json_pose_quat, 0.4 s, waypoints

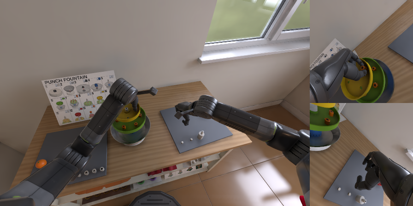R 476 -140 918, 0 0 -100, 94 35 0, 25, tips 16 19 106, 16 75 107, 6 44 74, -10 41 66, -21 39 60. L 495 98 990, 0 -1 -100, -99 -12 0, 6, tips 16 -32 124, 16 -59 126, 7 -45 63, -10 -43 56, -22 -41 51. Base. Head 0 46. Camera 75 -1 1459, 69 0 -72, 0 -100 0
{"right": {"position": [0.476, -0.140, 0.918], "rotation": [0.002, -0.571, -0.821, 0.002], "gripper": 0.025, "thumb": [0.016, 0.019, 0.106], "index": [0.016, 0.075, 0.107], "middle": [0.006, 0.044, 0.074], "ring": [-0.010, 0.041, 0.066], "little": [-0.021, 0.039, 0.060]}, "left": {"position": [0.495, 0.098, 0.990], "rotation": [0.002, 0.750, -0.662, 0.003], "gripper": 0.006, "thumb": [0.016, -0.032, 0.124], "index": [0.016, -0.059, 0.126], "middle": [0.007, -0.045, 0.063], "ring": [-0.010, -0.043, 0.056], "little": [-0.022, -0.041, 0.051]}, "base": [0.000, 0.000, 0.000], "head": [-0.001, 0.803]}

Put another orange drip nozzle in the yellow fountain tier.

{"right": {"thumb": [0.016, 0.018, 0.107], "ring": [-0.010, 0.041, 0.065], "little": [-0.021, 0.039, 0.059]}, "left": {"gripper": 0.010, "thumb": [0.016, -0.028, 0.125], "index": [0.015, -0.063, 0.126], "ring": [-0.010, -0.043, 0.055], "little": [-0.021, -0.041, 0.051]}}
